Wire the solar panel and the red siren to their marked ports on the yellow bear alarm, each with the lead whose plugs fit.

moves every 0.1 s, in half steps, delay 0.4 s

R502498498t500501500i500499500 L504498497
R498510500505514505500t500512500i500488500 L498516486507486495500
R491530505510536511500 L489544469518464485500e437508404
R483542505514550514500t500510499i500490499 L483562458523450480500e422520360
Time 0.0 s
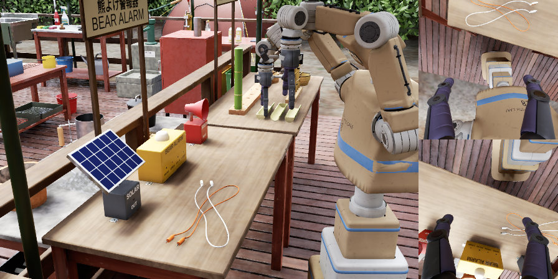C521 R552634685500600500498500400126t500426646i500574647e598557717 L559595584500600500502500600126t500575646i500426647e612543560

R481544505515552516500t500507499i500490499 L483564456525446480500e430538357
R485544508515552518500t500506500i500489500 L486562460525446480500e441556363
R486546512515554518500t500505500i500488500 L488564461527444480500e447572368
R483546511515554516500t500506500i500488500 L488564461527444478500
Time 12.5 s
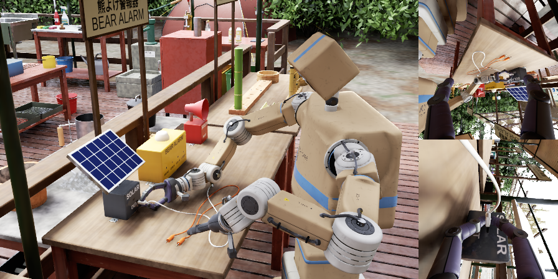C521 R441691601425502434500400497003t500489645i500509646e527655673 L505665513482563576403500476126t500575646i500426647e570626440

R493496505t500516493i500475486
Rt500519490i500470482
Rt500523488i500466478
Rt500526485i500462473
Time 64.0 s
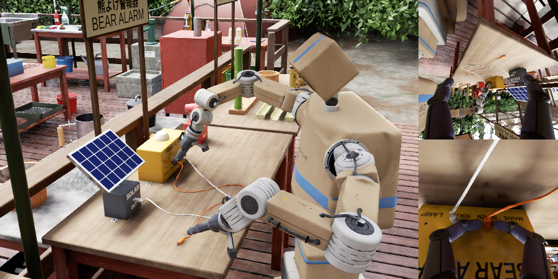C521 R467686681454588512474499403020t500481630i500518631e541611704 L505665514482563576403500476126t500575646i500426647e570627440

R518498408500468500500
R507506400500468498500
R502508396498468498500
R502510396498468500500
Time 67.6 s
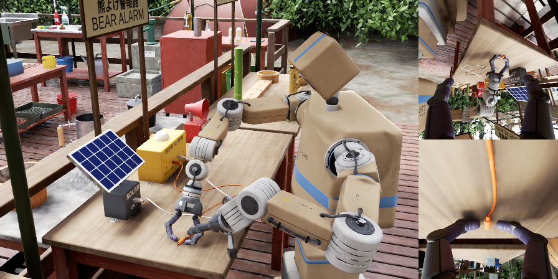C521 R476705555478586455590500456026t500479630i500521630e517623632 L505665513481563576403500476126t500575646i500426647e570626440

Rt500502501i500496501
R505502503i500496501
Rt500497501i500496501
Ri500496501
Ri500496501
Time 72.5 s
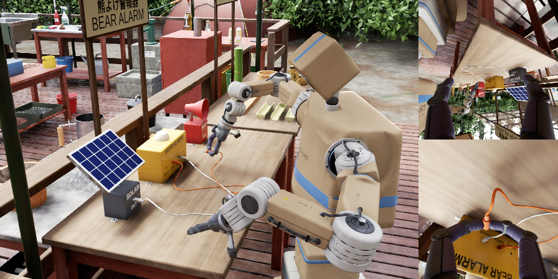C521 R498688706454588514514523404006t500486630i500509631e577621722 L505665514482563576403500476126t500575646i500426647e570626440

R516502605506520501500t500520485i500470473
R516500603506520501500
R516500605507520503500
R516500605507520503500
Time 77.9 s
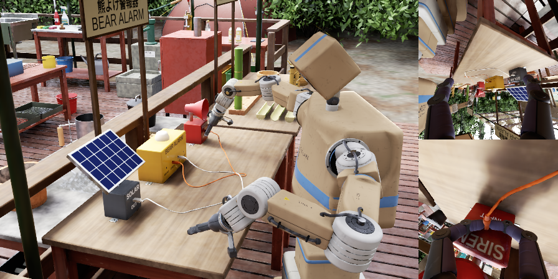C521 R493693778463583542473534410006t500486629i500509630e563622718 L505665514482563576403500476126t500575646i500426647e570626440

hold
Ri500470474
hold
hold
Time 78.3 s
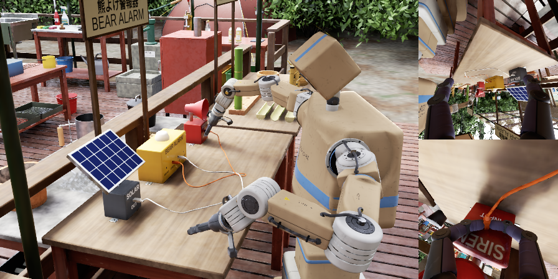C521 R493693778463583542473534410006t500486629i500509630e562622717 L506665514481563576403500476126t500575646i500426647e570626440

R490494500
R496496499
R501496496
R505496495
R505496495500500500500
hold
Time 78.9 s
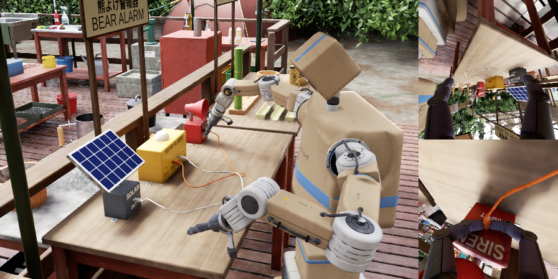C521 R493693778463583543473534410006t500486629i500509630e563622718 L505665514482563576403500476126t500575646i500426647e570626440

hold
R504494497
hold
hold
hold
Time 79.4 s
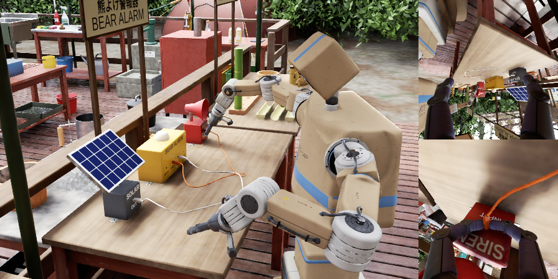C521 R493693777463582542473534410006t500486630i500509631e564622718 L505665514481563576403500476126t500575646i500426647e570626440

Rt500513492i500480486
Rt500502499i500496498
Rt500498500i500501500
Rt500496500i500504500
Rt500493499i500509499
Rt500495500i500509499
Rt500501500i500505500
hold
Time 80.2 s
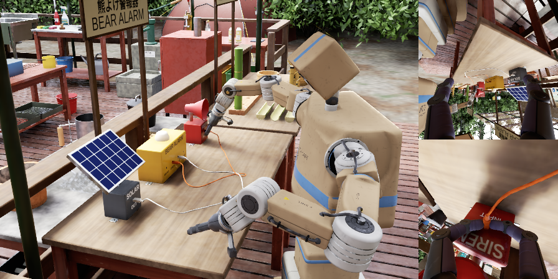C521 R493692777463582543473534410010t500484630i500510631e564622718 L505665514481563576403500476126t500575646i500426647e570626440

R505490495
R518470485
R537454474t500491500i500509500
R558446471498500500500t500483503i500517503
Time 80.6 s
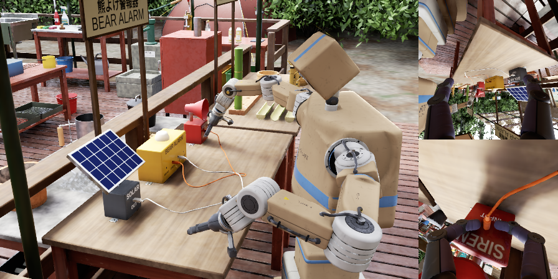C521 R493692777463582543473534410020t500481630i500518631e564622718 L505665514482563576403500476126t500575646i500426647e570626440

R574446470496500501500i500515503
R589450470492500503500
R597454473490500503500
R606458476488500504500
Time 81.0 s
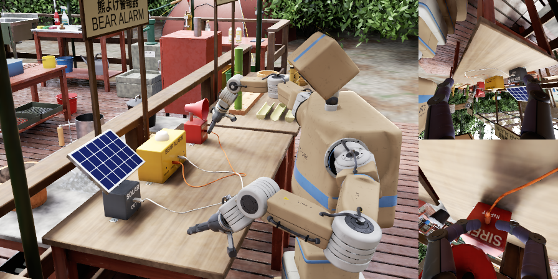C521 R501684773462582542473534410035t500473631i500525632e576621721 L505664514482563576403500476126t500575646i500426647e570626440

R590466480488502502500e564508494
R551480488
R516492496496500499500
hold
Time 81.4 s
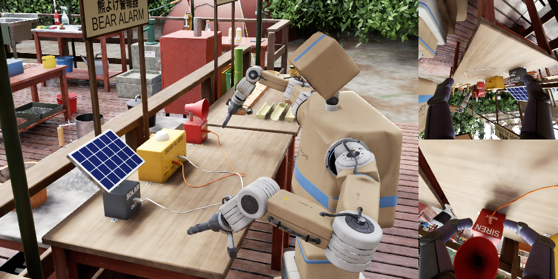C521 R520675768460583538472528408052t500465633i500534634e596627722 L505665514482563576403500476126t500575646i500426647e570626440

hold
hold
hold
hold
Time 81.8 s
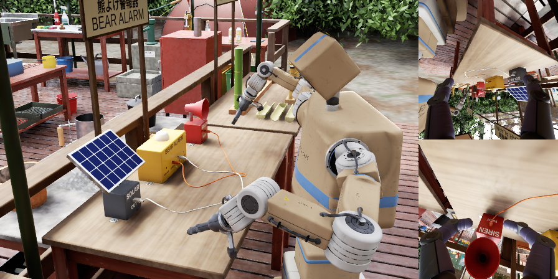C521 R527673766460585535471524407052t500465633i500534634e600627721 L505665514482563576403500476126t500575646i500426647e570627440

hold
hold
R502496498
hold
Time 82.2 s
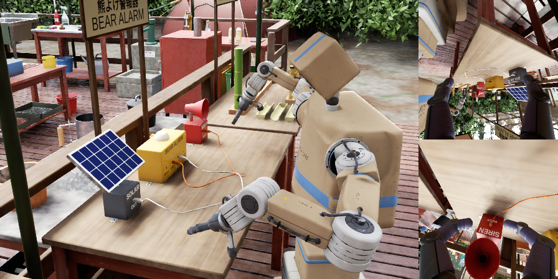C521 R527673766460585535471524407052t500465633i500534634e600627721 L505665514481563576403500476126t500575646i500426647e570627440

hold
hold
hold
hold
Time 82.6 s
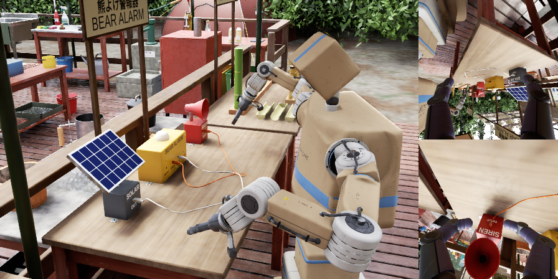C521 R527673766460585535471524407052t500465633i500534634e600627721 L505665514482563576403500476126t500575646i500426647e570627440

hold
hold
hold
hold
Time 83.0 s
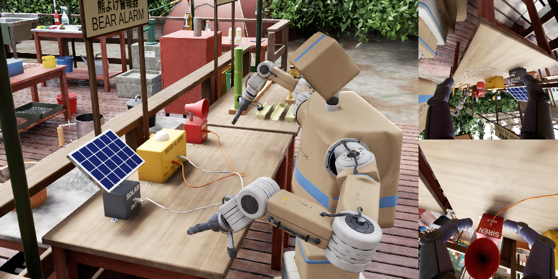C521 R527673766460585535471524407052t500465633i500534634e600627721 L505665514482563576403500476126t500575646i500426647e570627440

done
